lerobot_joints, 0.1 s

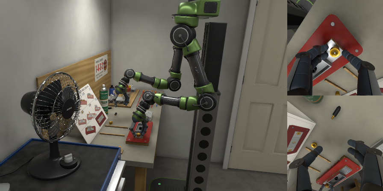R joints -13 -2 110 21 -73 148, 481 -89 121, 0 0 -100, -71 -71 0, 64, tips 0 -41 145, 12 40 147, -12 40 147. L joints -16 -32 122 -35 -68 -117, 302 219 50, 0 0 -100, 76 64 0, 34, tips 0 26 145, 12 -25 147, -12 -25 147. Torso joints 750. Base. Camera 139 1495 700, 10 -95 -30, -99 -12 4
{"right_j1.pos": -12.9, "right_j2.pos": -2.4, "right_j3.pos": 110.1, "right_j4.pos": 21.1, "right_j5.pos": -73.4, "right_j6.pos": 148.3, "right_grip.pos": 51, "right_thumb_x.pos": 0.0, "right_thumb_y.pos": -41.5, "right_thumb_z.pos": 145.5, "right_index_x.pos": 11.5, "right_index_y.pos": 40.0, "right_index_z.pos": 146.7, "right_middle_x.pos": -11.5, "right_middle_y.pos": 40.2, "right_middle_z.pos": 146.5, "left_j1.pos": -15.6, "left_j2.pos": -32.4, "left_j3.pos": 121.8, "left_j4.pos": -34.8, "left_j5.pos": -68.0, "left_j6.pos": -116.9, "left_grip.pos": 27, "left_thumb_x.pos": 0.0, "left_thumb_y.pos": 26.0, "left_thumb_z.pos": 145.4, "left_index_x.pos": 11.5, "left_index_y.pos": -24.9, "left_index_z.pos": 146.8, "left_middle_x.pos": -11.5, "left_middle_y.pos": -24.5, "left_middle_z.pos": 146.6, "t1.pos": 749.9, "forward.pos": 0.0, "left.pos": 0.0, "turn_left.pos": 0.0}

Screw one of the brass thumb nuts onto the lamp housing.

{"right_j1.pos": -12.9, "right_j2.pos": -2.4, "right_j3.pos": 110.2, "right_j4.pos": 21.1, "right_j5.pos": -73.4, "right_j6.pos": 148.3, "right_grip.pos": 51, "right_thumb_x.pos": 0.0, "right_thumb_y.pos": -41.8, "right_thumb_z.pos": 145.5, "right_index_x.pos": 11.5, "right_index_y.pos": 40.3, "right_index_z.pos": 146.7, "right_middle_x.pos": -11.5, "right_middle_y.pos": 40.6, "right_middle_z.pos": 146.5, "left_j1.pos": -15.6, "left_j2.pos": -32.5, "left_j3.pos": 121.8, "left_j4.pos": -34.8, "left_j5.pos": -68.0, "left_j6.pos": -116.9, "left_grip.pos": 27, "left_thumb_x.pos": 0.0, "left_thumb_y.pos": 26.3, "left_thumb_z.pos": 145.5, "left_index_x.pos": 11.5, "left_index_y.pos": -24.7, "left_index_z.pos": 146.2, "left_middle_x.pos": -11.5, "left_middle_y.pos": -24.6, "left_middle_z.pos": 146.5, "t1.pos": 749.8, "forward.pos": 0.0, "left.pos": 0.0, "turn_left.pos": 0.0}
